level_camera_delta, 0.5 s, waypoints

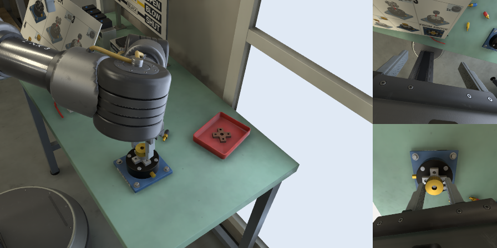R -71 666 587, 0 100 0, -75 0 66, 43. L -352 399 857, 0 100 0, 63 0 -78, 110. Camera 749, 5 70 72, 100 -7 0

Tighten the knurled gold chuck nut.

R499500499500369500500 L500500500
